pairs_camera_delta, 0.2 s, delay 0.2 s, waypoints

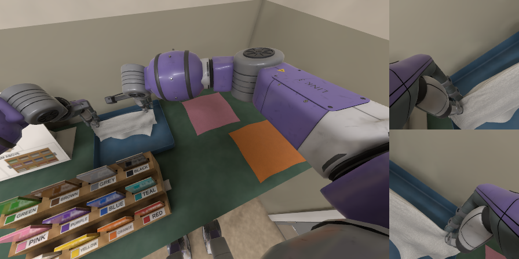R -210 -91 552, 0 56 83, -41 -76 51, 0, tips 15 36 123, 22 49 125, 4 47 125, -12 47 122. L -385 -28 507, 0 57 82, 40 75 -52, 0, tips 14 -37 126, 21 -53 126, 4 -51 126, -12 -47 122. Base. Head -15 55. Camera 541, 0 -57 -82

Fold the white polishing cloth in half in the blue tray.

R: position x=+15 y=-24 z=-2 rotation rx=+0.0 ry=+0.2 rz=+0.4 grip=+1 thumb thumb_x=+1 thumb_y=+11 thumb_z=-4 index index_x=-2 index_y=-8 index_z=-3 middle middle_x=+1 middle_y=-3 middle_z=-1 ring ring_x=+0 ring_y=+0 ring_z=+0 | L: position x=+14 y=-24 z=-2 rotation rx=+0.0 ry=+0.1 rz=+0.2 thumb thumb_x=+2 thumb_y=-20 thumb_z=-7 index index_x=-1 index_y=+11 index_z=-4 middle middle_x=+1 middle_y=+7 middle_z=-3 ring ring_x=+0 ring_y=+0 ring_z=+0 | base forward=+0 left=+0 turn_left=+0.0 | head pan=+0.1 tilt=+0.0
